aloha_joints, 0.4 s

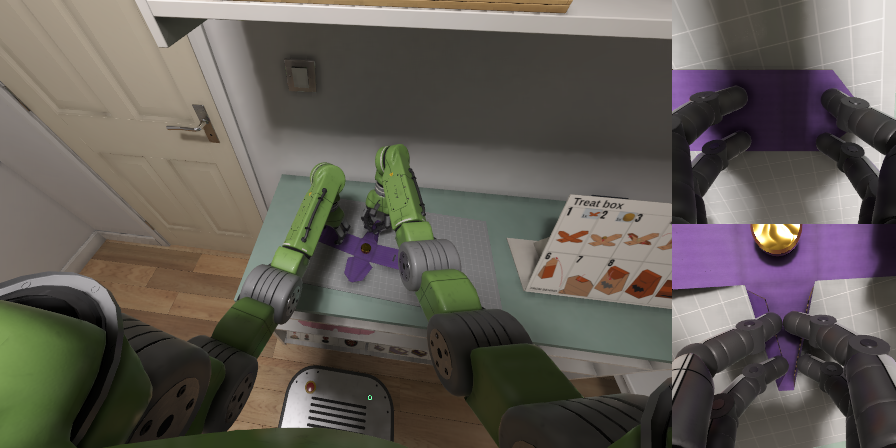R joints -13 42 15 40 135 135 72, 604 -49 834, -18 5 -98, 31 95 0, 0, tips 18 -8 147, 18 8 147, -18 17 148, -18 -5 146. L joints -11 7 51 45 46 -129 -50, 562 99 821, 1 -1 -100, 31 95 0, 50, tips 18 33 147, 18 -33 147, -18 -33 146, -18 33 147. Torso joints 677. Base. Camera 105 10 1515, 58 9 -81, 15 -99 0
[-0.200, 0.128, 0.890, 0.782, 0.811, -2.247, -0.875, 0.40, 0.018, 0.033, 0.147, 0.018, -0.033, 0.147, -0.018, -0.033, 0.146, -0.018, 0.033, 0.147, -0.234, 0.741, 0.257, 0.703, 2.357, 2.360, 1.261, 0.00, 0.018, -0.008, 0.147, 0.018, 0.008, 0.147, -0.018, 0.017, 0.148, -0.018, -0.005, 0.146, 0.677, 0.000, 0.000, 0.000]

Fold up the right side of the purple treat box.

[-0.201, 0.124, 0.882, 0.786, 0.801, -2.238, -0.881, 0.37, 0.018, 0.033, 0.147, 0.018, -0.030, 0.147, -0.018, -0.033, 0.146, -0.018, 0.031, 0.147, -0.237, 0.698, 0.316, 0.742, 2.314, 2.397, 1.237, 0.12, 0.018, -0.018, 0.147, 0.018, 0.018, 0.147, -0.018, 0.026, 0.147, -0.018, -0.020, 0.147, 0.677, 0.000, 0.000, 0.000]
